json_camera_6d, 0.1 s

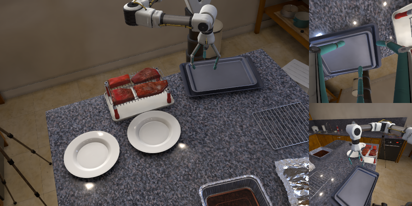R 266 -209 1653, 7 68 73, -81 -40 44, 107, tips 0 -60 200, 52 30 200, -52 30 200. Base. Camera 1258, -7 -68 -73
{"arm": {"position": [0.266, -0.209, 1.653], "rotation": [-0.589, 0.617, -0.522, -0.806, -0.395, 0.442], "gripper": 0.107, "thumb": [0.000, -0.060, 0.200], "index": [0.052, 0.030, 0.200], "middle": [-0.052, 0.030, 0.200]}, "base": [0.000, 0.000, 0.000]}

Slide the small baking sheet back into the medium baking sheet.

{"arm": {"position": [0.319, -0.197, 1.687], "rotation": [-0.501, 0.658, -0.562, -0.862, -0.323, 0.390], "gripper": 0.108, "thumb": [0.000, -0.060, 0.200], "index": [0.052, 0.030, 0.199], "middle": [-0.052, 0.030, 0.200]}, "base": [0.000, 0.000, 0.000]}
